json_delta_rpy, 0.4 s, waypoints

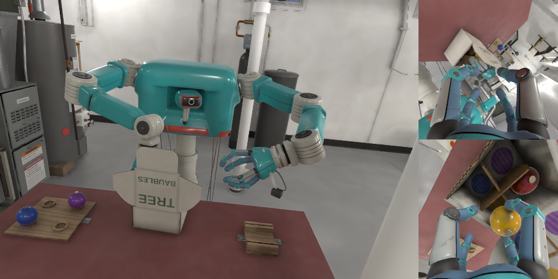R 494 -66 94, 11 -2 -99, 99 -6 12, 63, tips 0 -32 124, 45 0 123, 0 45 124, -50 0 124. L 578 182 232, -6 -87 -49, 100 -7 0, 46, tips 0 29 123, 29 0 123, 0 -30 123, -30 0 123. Base. Camera 1201 130 564, -93 -1 -36, -5 99 9

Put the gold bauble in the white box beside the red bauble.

{"right": {"position": {"x": -0.4, "y": 0.0, "z": -4.2}, "grip": 0.47, "thumb": {"thumb_x": 0.0, "thumb_y": 0.1, "thumb_z": 0.0}, "index": {"index_x": -3.0, "index_y": 0.0, "index_z": -0.1}, "middle": {"middle_x": 0.0, "middle_y": -3.3, "middle_z": -0.1}, "ring": {"ring_x": -0.4, "ring_y": 0.0, "ring_z": 0.0}}, "left": {"position": {"x": 0.1, "y": 0.0, "z": -0.1}, "thumb": {"thumb_x": 0.0, "thumb_y": 0.1, "thumb_z": 0.0}, "index": {"index_x": 0.3, "index_y": 0.0, "index_z": 0.1}, "middle": {"middle_x": 0.0, "middle_y": -0.6, "middle_z": -0.1}, "ring": {"ring_x": -0.4, "ring_y": 0.0, "ring_z": 0.2}}, "base": {"forward": 0.1, "left": 0.0, "turn_left": 0.0}}
